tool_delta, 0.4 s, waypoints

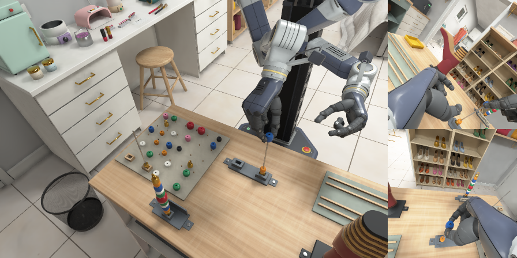R 144 465 424, 20 93 -32, -85 0 -52, 6, tips 15 32 125, 15 62 126, 7 44 65, -10 42 58, -22 41 53. L 302 481 456, -93 18 -32, -32 0 95, 21, tips 15 -21 125, 15 -72 125, 6 -44 74, -10 -40 66, -22 -39 60. Base. Camera 652, -7 71 70, 100 9 0

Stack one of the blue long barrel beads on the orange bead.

R479500553500500500494t501508498i501493498m500500500r500500500l500500500 L500500500500500500501t500500500i500500500m500500499l500500500 B500500500
